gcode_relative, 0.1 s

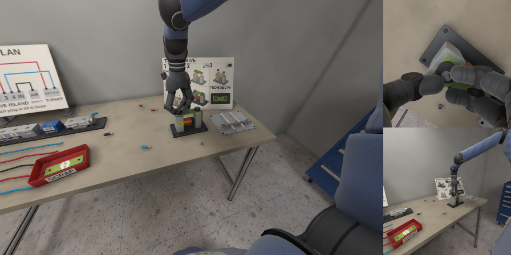R 624 -92 118, 0 1 -100, 60 -80 0, 4, tips 0 -16 158, 15 13 160, -15 9 160. Base. Head -14 40. Camera 137 -25 433, 74 -18 -64, -24 -97 0

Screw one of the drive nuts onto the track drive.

G91 G1 X-0.8 Y0.6 Z-0.1 A0.0 B0.0 C-3.4 S0.0
M100 (thumb) 0.0 1.1 -0.2
M100 (index) 0.0 -1.9 0.0
M100 (middle) 0.0 -1.0 0.0
